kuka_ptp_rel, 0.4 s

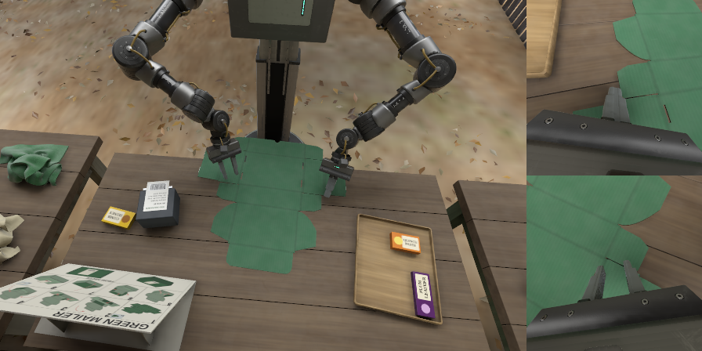R joints 73 30 -106 99 -40 -35 -70, 559 -137 849, 43 23 -87, 56 -83 6, 33. L joints 67 41 -114 96 -3 -39 -88, 598 225 826, 67 -22 -71, -38 -92 -7, 0. Torso joints 814. Base. Camera 1091 24 1690, -54 -4 -84, -9 100 1

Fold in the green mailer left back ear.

R: PTP_REL {A1 2.42, A2 -16.19, A3 -0.67, A4 -8.32, A5 -13.64, A6 12.66, A7 -0.03}
R: GRIP(102.3)
L: PTP_REL {A1 1.97, A2 -1.03, A3 -1.25, A4 -5.44, A5 -0.74, A6 8.65, A7 -5.40}
L: GRIP(0.3)
